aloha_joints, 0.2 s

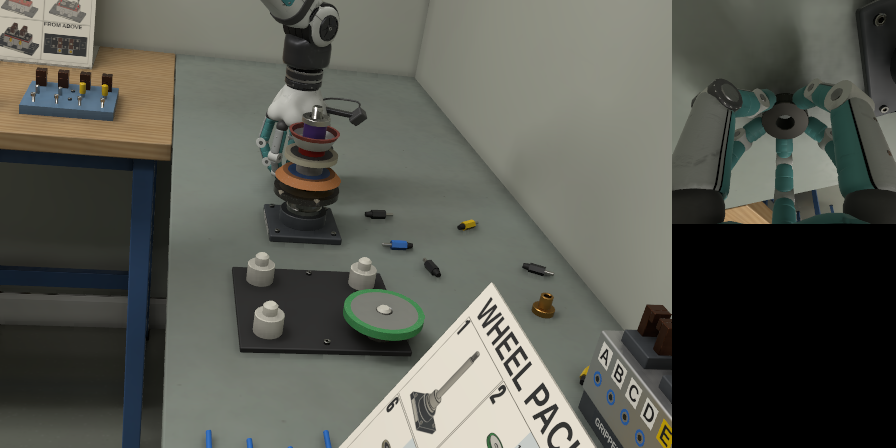R joints -16 71 56 0 54 -154, 729 193 856, 0 0 -100, -98 17 0, 36, tips 0 -26 146, 26 -8 146, 16 21 146, -15 21 146, -24 -8 146. Torso joints 772. Base. Camera 45 -884 1384, 53 73 -43, 84 -53 14
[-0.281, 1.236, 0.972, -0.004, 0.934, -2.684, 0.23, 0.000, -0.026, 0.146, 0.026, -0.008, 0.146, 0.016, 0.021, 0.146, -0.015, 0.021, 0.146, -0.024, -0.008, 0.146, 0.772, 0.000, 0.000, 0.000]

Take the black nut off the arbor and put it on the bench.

[-0.280, 1.236, 0.973, -0.004, 0.934, -2.685, 0.14, 0.000, 0.001, 0.130, -0.011, 0.001, 0.121, -0.009, -0.009, 0.120, 0.008, -0.007, 0.121, 0.010, 0.003, 0.123, 0.772, 0.000, 0.000, 0.000]
